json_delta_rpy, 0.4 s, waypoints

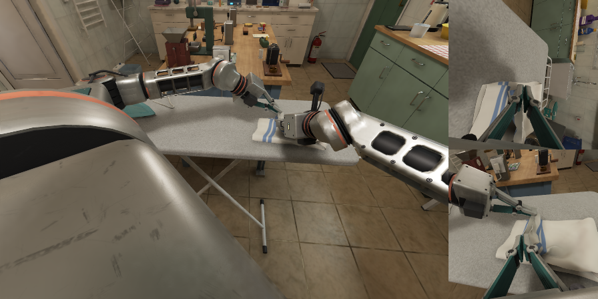R 598 337 954, 41 72 -56, 87 -50 0, 2. L 681 417 931, 71 -40 -58, 36 -50 78, 3. Camera 124 63 1327, 46 55 -69, 77 -64 0

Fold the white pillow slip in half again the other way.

{"right": {"position": {"x": -17.4, "y": 23.0, "z": -7.2}, "rotation": {"roll": 0.8, "pitch": -0.7, "yaw": 2.7}, "grip": 0.02}, "left": {"position": {"x": -6.3, "y": 12.0, "z": 2.5}, "rotation": {"roll": -3.3, "pitch": -2.2, "yaw": 0.0}, "grip": 0.03}}
